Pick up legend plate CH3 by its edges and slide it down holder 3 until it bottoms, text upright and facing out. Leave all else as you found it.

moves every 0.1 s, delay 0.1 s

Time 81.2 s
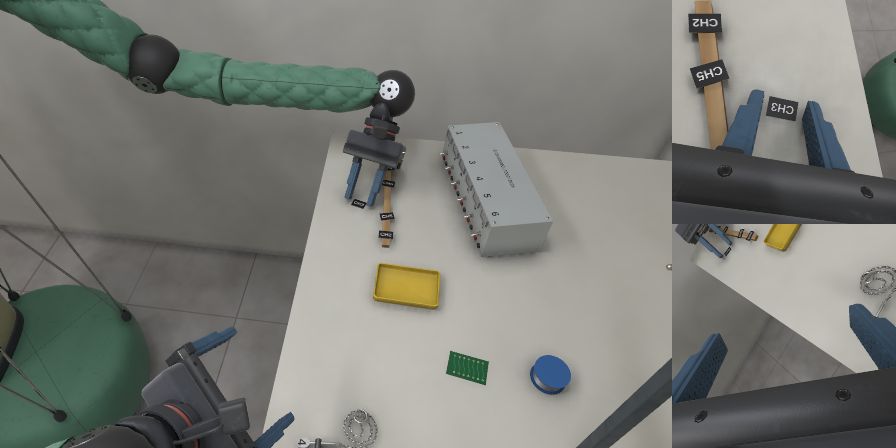C548 R478638319543558569559540430110e332639267 L511675427471573438409500542031e403635489

L499499501500500500494
hold
L498499500500500500494
hold
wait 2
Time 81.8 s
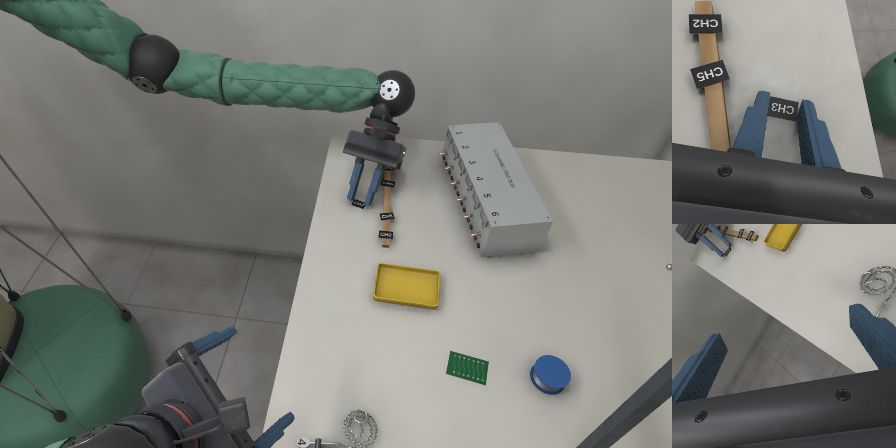C548 R478637319543558569559540430110e332639267 L511675427471573438409500542026e403635489

L499496501
L499492501
L501484501500501496500
L503476501500502491500
L510469503502503483500
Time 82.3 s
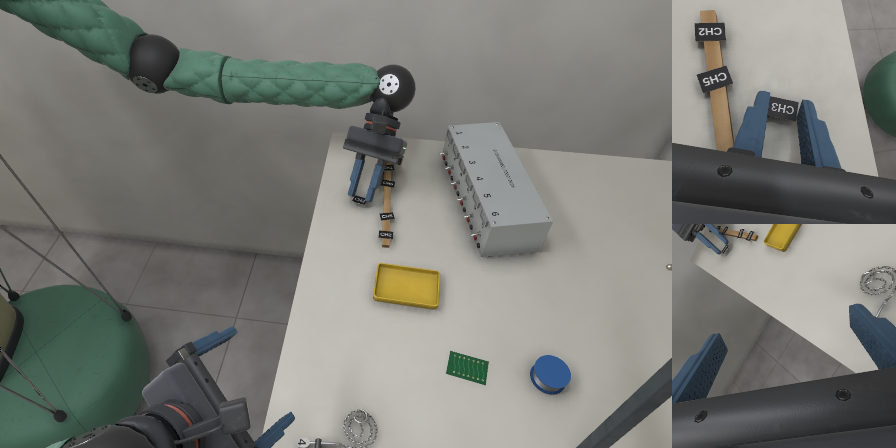C548 R478638319543558569559540430110e332639267 L512671427474574439410503543026e403635490

L518465504504505475500
L528464504507508467500
L536465504510510462500
L540471505514510461500
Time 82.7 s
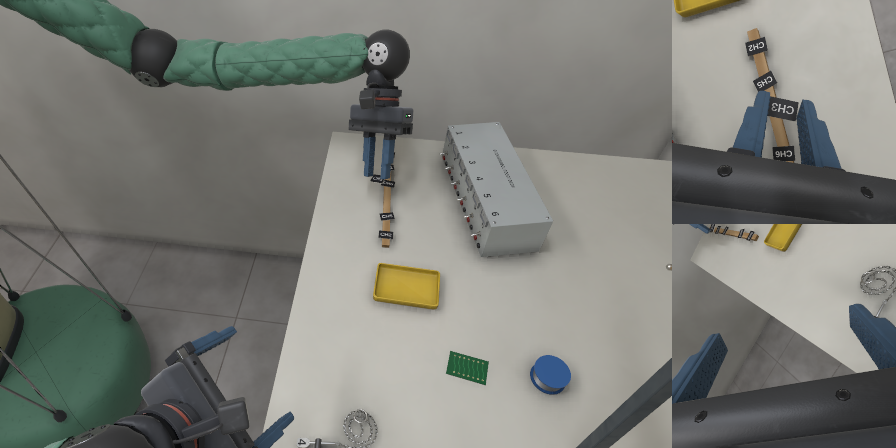C548 R477637319543558569559540430110e332639267 L522657428500584446422534553026e402635495

L542477506516510462500
L541483506519511464500e511485511
L538488506523511465500
L535493506526510467500
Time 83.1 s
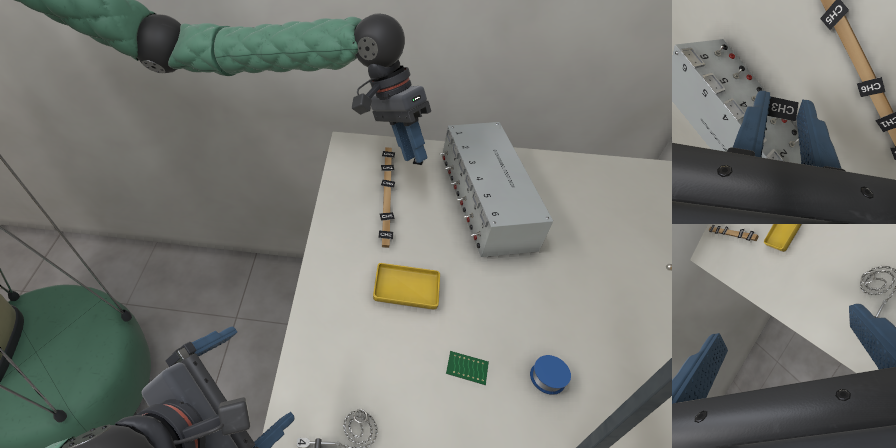C548 R478638319543558569559540430110e332639267 L539649430540585466456550575026e405630502

L531496506528509469500
L527499504526507473500
L523501504523505478500
L518503504517503486500
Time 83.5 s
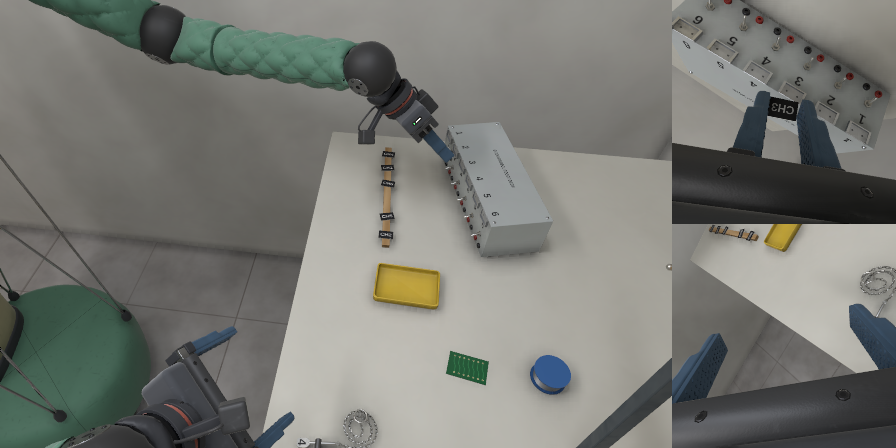C548 R478637319543558569559540430110e332639266 L553648432570570489485530594026e407627505

L513505503511501492500
L508504502505500496500
L504503502502500498500
hold
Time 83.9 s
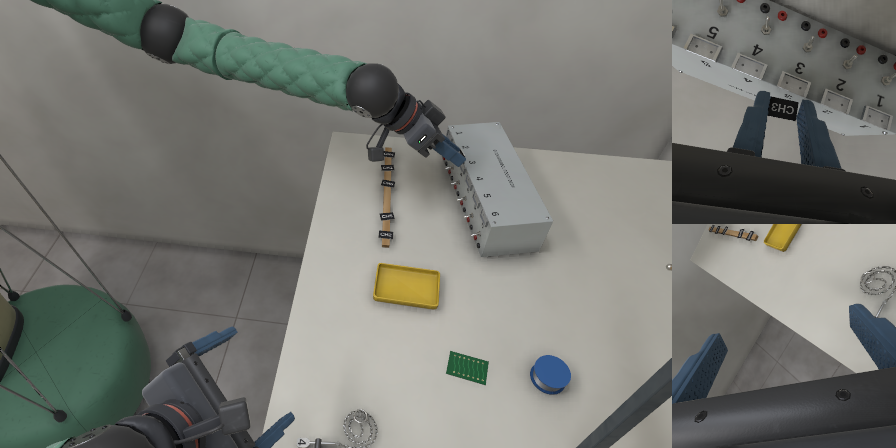C548 R478638319543558569559540430110e332639266 L558651432577563497489517598026e409625503

hold
hold
L499502501499500500500
L500506501
L501505501
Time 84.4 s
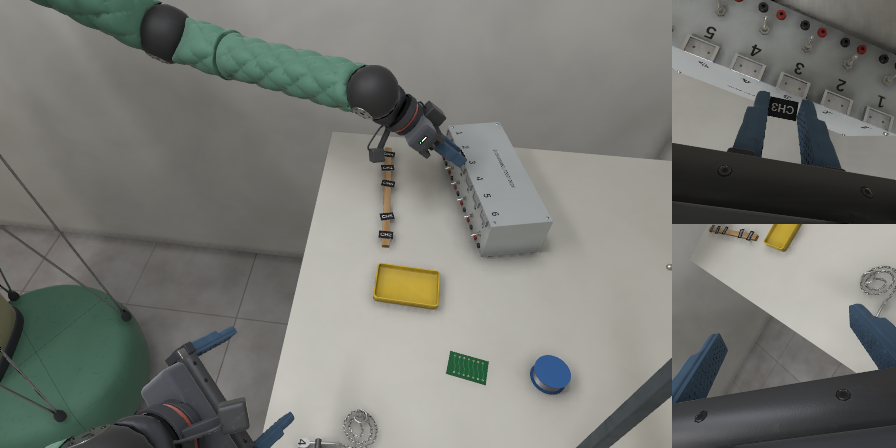C548 R477637319543558569559540430110e332639266 L558651433577563497489517598026e409626503

L501501501
L500499502
L499498503
L499498504
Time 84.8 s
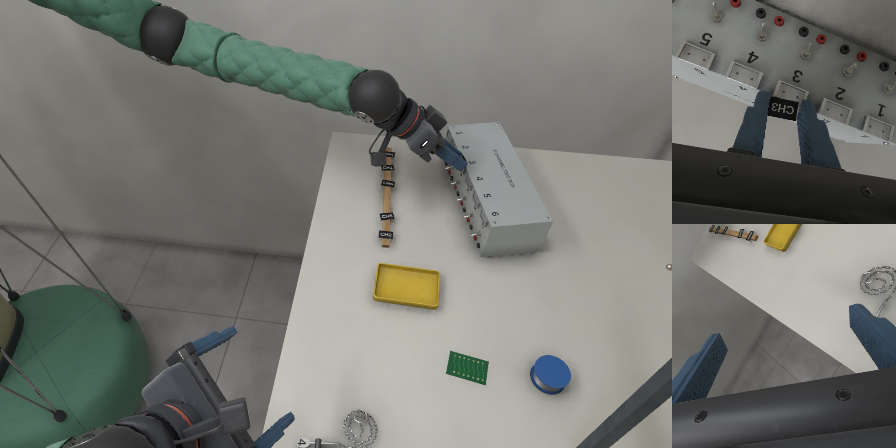C548 R478637319543558569559540430110e332639266 L559653433577563497489518598026e409626502

L499498504502500500500
L499499502506500501500e509490491
L499500501509499502500
L499500500510499503500
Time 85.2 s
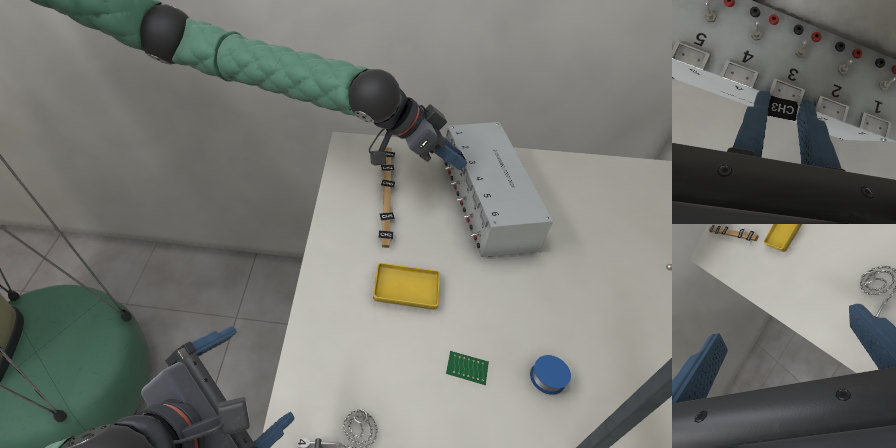C548 R477637319543558569559540430110e332639266 L559653433577564499489514598026e410625502

L498500500509500503500
L498499501506500502500
hold
hold
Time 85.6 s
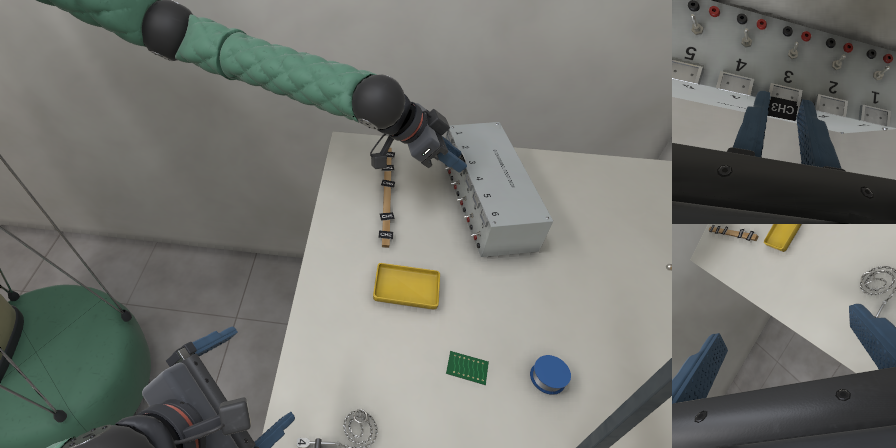C548 R478638319543558569559540430110e333639267 L559654433575566508488501599026e412622500

L499500501500500503500
L499502501500500507500
L499502501499500511500
L498502501498499513500
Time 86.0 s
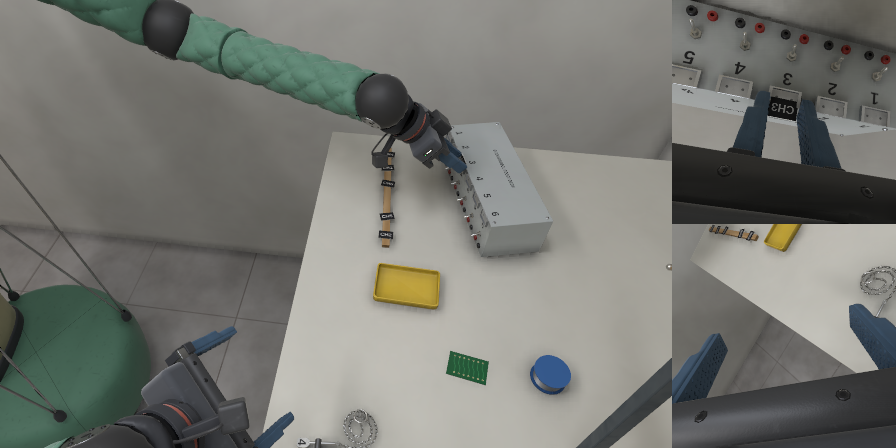C548 R477637319543558569559540430110e332639266 L559655433571570508488500599026e413620498

L498502501498499514500
L498502501498500514500
L498500501499500509500
hold
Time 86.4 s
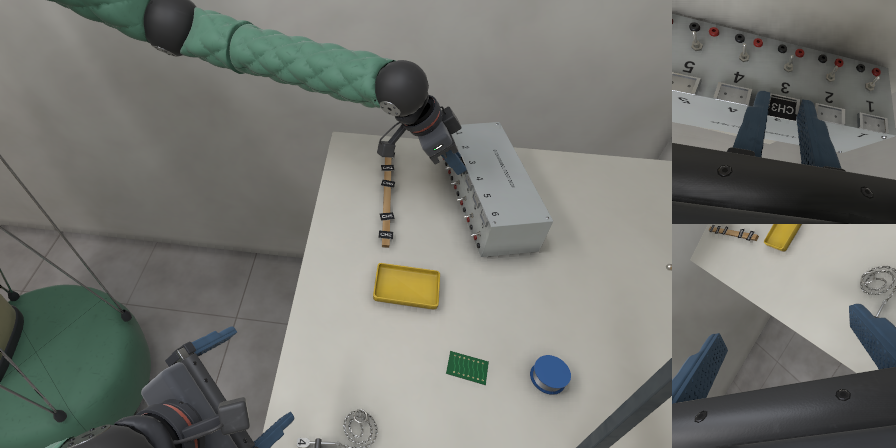C548 R477637319543558569559540430110e333639266 L559656433557582507488500599026e417615493

L499500501500500501500
hold
hold
L499500501499500506500
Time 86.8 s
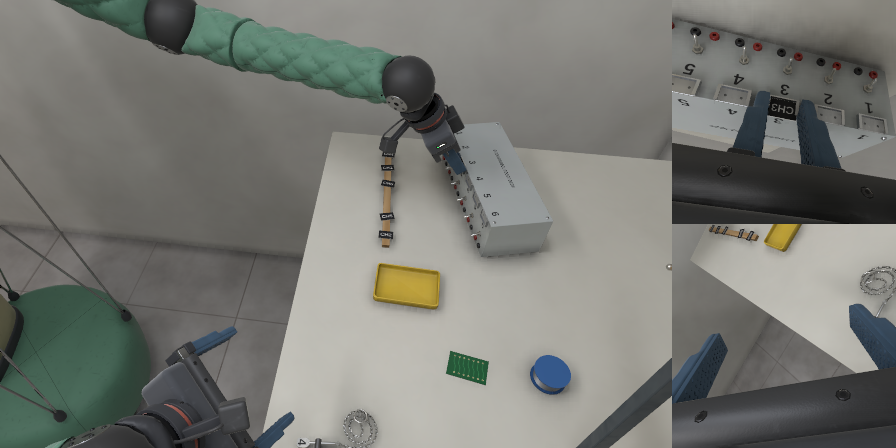C548 R478637319543558569559540430110e333639266 L559656433554584506488500599026e418614492

L499499501498500513500
L499499501498500518500
L498499501498500518500
L498499501498500516500
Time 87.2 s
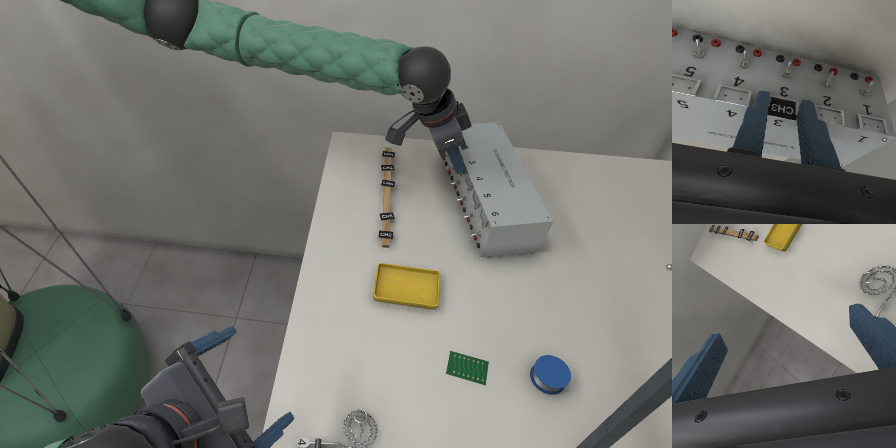C548 R477637319543558569559540430110e333639267 L559656433536593504488500599026e424603483

L498499501499500512500
L498499501499500507500
hold
L498499502
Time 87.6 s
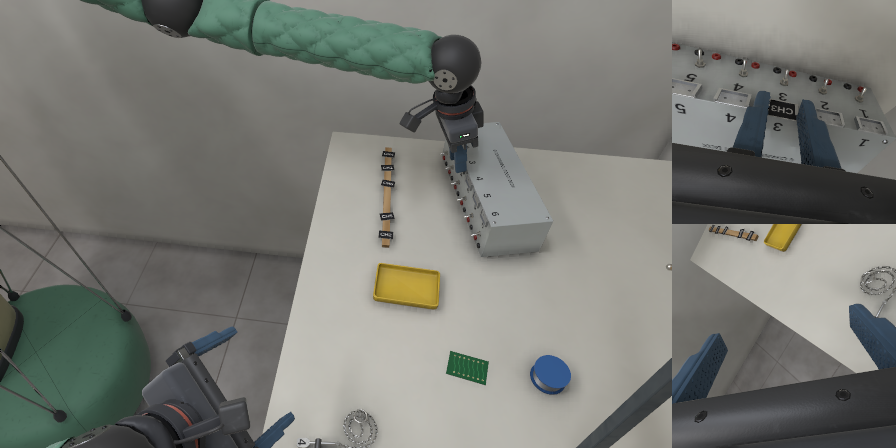C548 R478638319543558569559540430110e333639267 L558655433522598503488500599026e427596476

hold
L498499501500500499510
L498499501
hold
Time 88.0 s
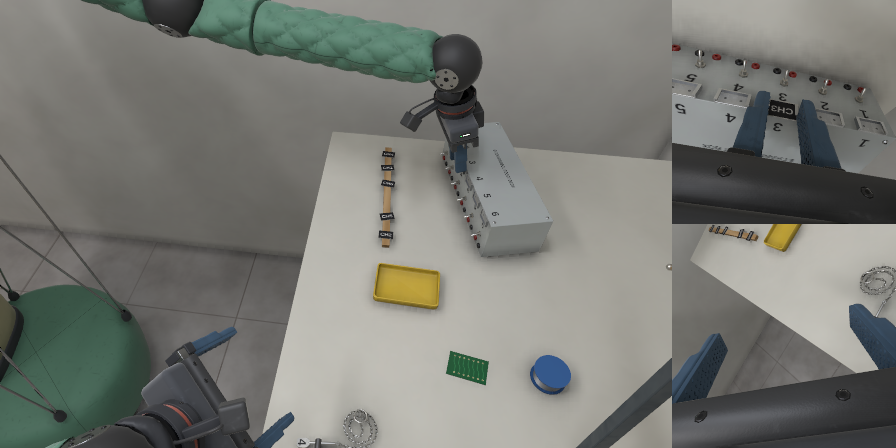C548 R478637319543558569559540430110e332639266 L558655433522598503488500599026e427596476

hold
hold
L496493501500500497500
L492488501500500494524
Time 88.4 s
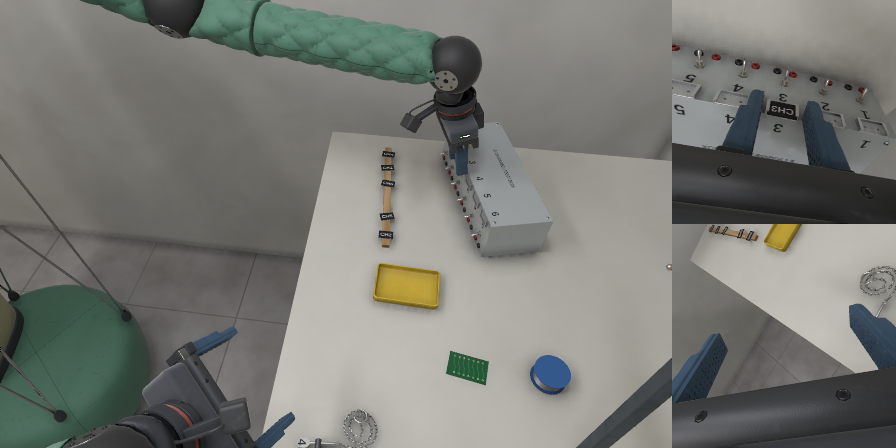C548 R478638319543558569559540430110e332639266 L559656433522598503488500599036e427596476

L487483501501500491500e492517522
L483478499501500487500
L478476498502500485500
L474475497502500484500
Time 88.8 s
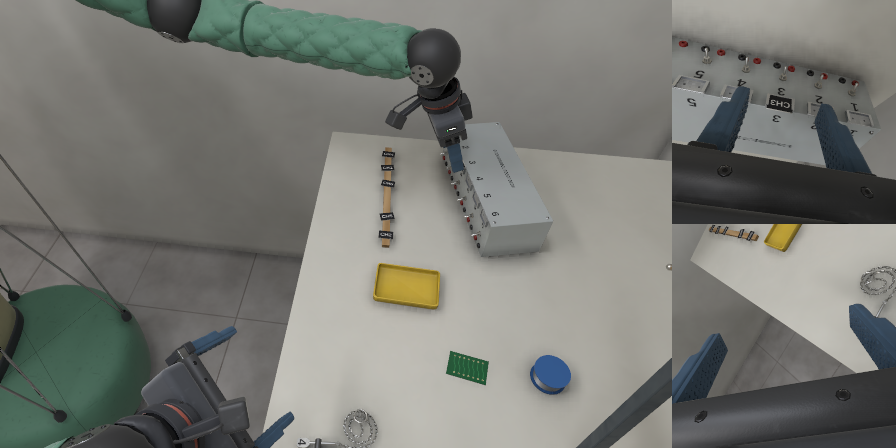C548 R477637319543558569559540430110e332639266 L554649433534594504488500599060e422606490

L477478497501500486500
L484485499501500490500
L492491499501500494500
hold
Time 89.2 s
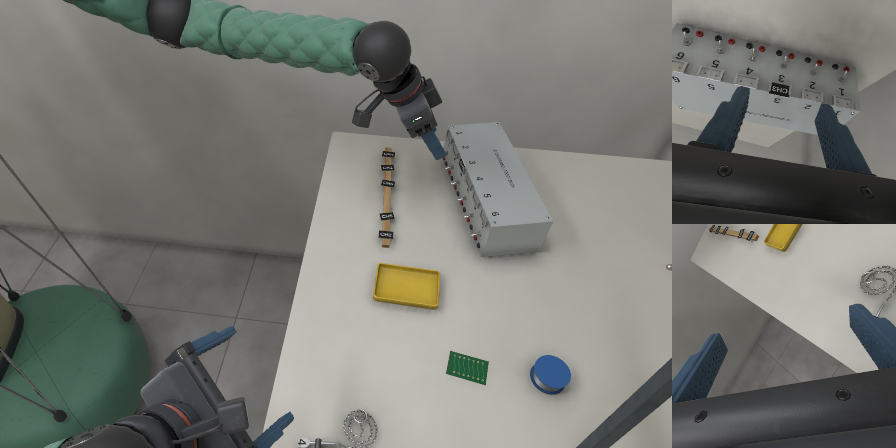C548 R477637319543558569559540430110e332639266 L545641432552585506488500599060e415616502

L499499501
hold
hold
L498498501
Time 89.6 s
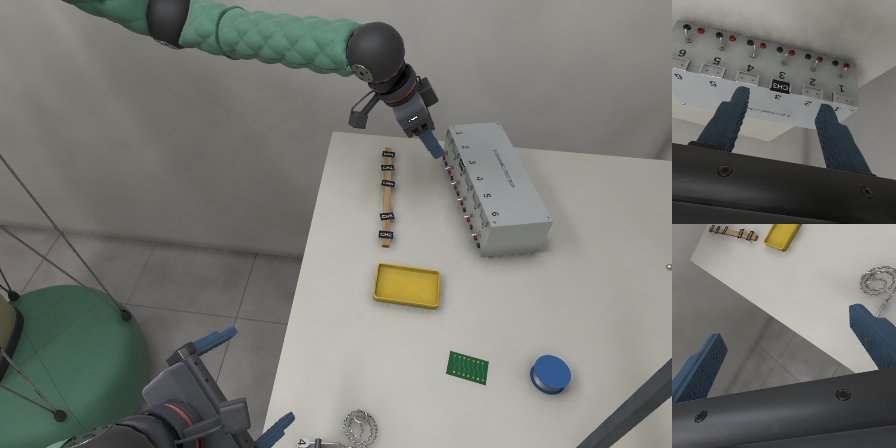C548 R478638319543558569559540430110e333639266 L545641432554584507488500599060e415617503

hold
hold
hold
hold
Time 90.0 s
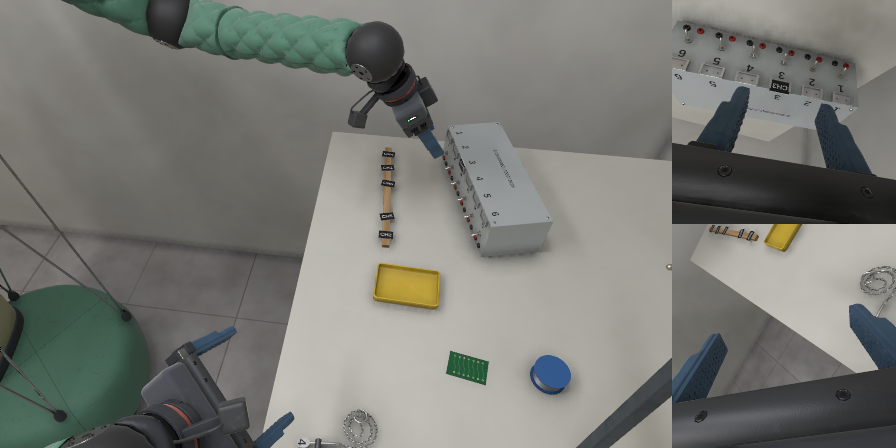C548 R477637319543558569559540430110e332639266 L545641432554584507488500599060e415617503

hold
hold
hold
hold
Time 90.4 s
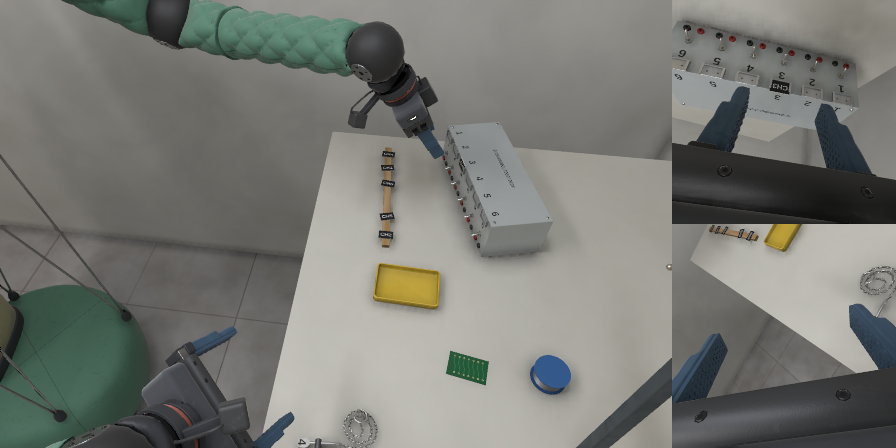C548 R478637319543558569559540430110e332639266 L545641431554584507488500599060e415617503

done
